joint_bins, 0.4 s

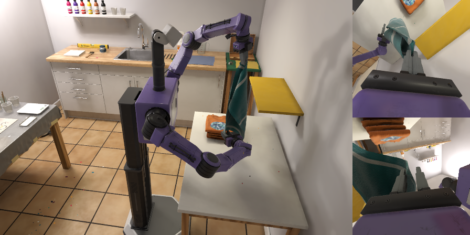R joints 67 26 87 80 142 66 60, 433 92 226, -41 90 -18, -91 -41 0, 27. L joints 157 13 53 64 7 -135 34, 487 143 666, 21 18 -96, 74 62 27, 5. Torso joints 834. Base. Camera 281 -1140 1094, -10 84 -53, 99 12 0

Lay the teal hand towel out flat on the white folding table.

128 128 128 128 128 128 128 53 128 128 128 128 128 128 128 0 128 128 128 128
